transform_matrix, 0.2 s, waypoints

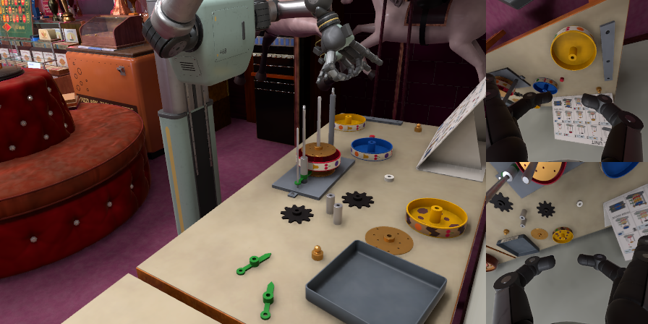R 562 -37 1112, 49 -11 -86, 33 94 7, 31, tips 0 -26 129, 23 103 129, 0 23 130, -23 102 130. L 362 413 981, 42 -28 -86, 44 90 -7, 41, tips 0 30 129, 23 -103 129, 0 -29 130, -23 -103 129. Base. Camera 942 -1075 1385, -54 73 -43, 82 57 -6
right matrix: -0.807 0.330 0.490 0.562 0.318 0.942 -0.111 -0.037 -0.498 0.066 -0.865 1.112; gripper: 0.031; thumb: 0.000 -0.026 0.129; index: 0.023 0.103 0.129; middle: 0.000 0.023 0.130; ring: -0.023 0.102 0.130
left matrix: -0.793 0.437 0.423 0.362 0.345 0.896 -0.279 0.413 -0.501 -0.075 -0.862 0.981; gripper: 0.041; thumb: 0.000 0.030 0.129; index: 0.023 -0.103 0.129; middle: 0.000 -0.029 0.130; ring: -0.023 -0.103 0.129
base: 0.000 0.000 0.000

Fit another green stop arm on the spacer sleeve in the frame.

right matrix: -0.807 0.330 0.490 0.566 0.318 0.942 -0.111 -0.078 -0.498 0.066 -0.865 1.096; thumb: 0.000 -0.025 0.129; index: 0.023 0.102 0.129; middle: 0.000 0.024 0.131; ring: -0.023 0.102 0.128
left matrix: -0.794 0.437 0.423 0.362 0.346 0.896 -0.278 0.413 -0.500 -0.074 -0.863 0.981; middle: 0.000 -0.028 0.130; ring: -0.023 -0.102 0.130
